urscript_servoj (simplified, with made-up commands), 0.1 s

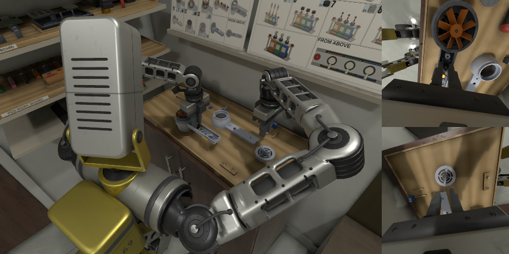R joints 122 38 -115 89 -65 87 -32, 481 -202 130, 0 0 -100, -97 23 0, 22. L joints 122 20 -114 96 119 -76 142, 428 56 100, 0 0 -100, 97 -24 0, 13. Torso joints 268. Base. Camera -109 -347 683, 58 47 -67, 56 -82 -9
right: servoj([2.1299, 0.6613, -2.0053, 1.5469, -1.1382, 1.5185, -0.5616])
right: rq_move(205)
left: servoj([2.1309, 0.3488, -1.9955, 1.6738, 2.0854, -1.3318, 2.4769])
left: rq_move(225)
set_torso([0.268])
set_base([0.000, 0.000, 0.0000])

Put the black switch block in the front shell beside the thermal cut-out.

left: rq_move(199)
set_base([0.000, 0.000, 0.0001])
